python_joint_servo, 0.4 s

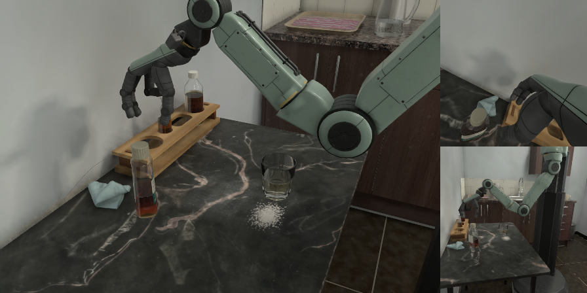R joints 50 28 103 3 -92 11, 525 -462 203, 15 8 -99, 55 -84 2, 64, tips 20 14 148, 31 98 150, 8 98 150, -13 48 79. Torso joints 614. Base. Camera 744 317 548, -40 -79 -47, -89 45 0
arm.servo_j([0.869, 0.493, 1.797, 0.058, -1.612, 0.197])
arm.gripper.move(0.064)
arm.move_thumb(0.020, 0.014, 0.148)
arm.move_index(0.031, 0.098, 0.150)
arm.move_middle(0.008, 0.098, 0.150)
arm.move_ring(-0.013, 0.048, 0.079)
torso.move(0.614)
base.move(0.000, 0.000, 0.000)

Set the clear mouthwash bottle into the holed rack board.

arm.servo_j([0.709, 0.489, 1.806, -0.058, -1.653, 0.100])
arm.move_index(0.030, 0.098, 0.150)
arm.move_middle(0.008, 0.098, 0.149)
arm.move_ring(-0.013, 0.048, 0.080)
